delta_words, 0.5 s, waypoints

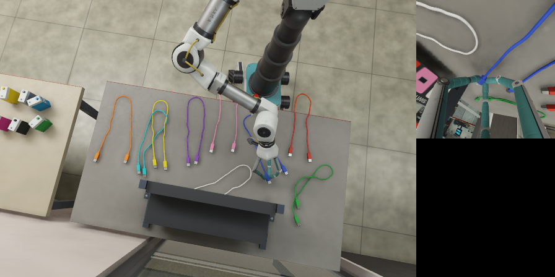R 257 1184 76, 19 81 -56, 93 2 36, 7, tips 0 -20 198, 5 2 198, -4 2 197. Base. Camera 1218, 0 98 20, 100 0 0

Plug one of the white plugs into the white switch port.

R right 51 down 13 near 14 tipaway 1 cw 4 tipright 1 open 1t500520493i489484493m510483493 B500500500
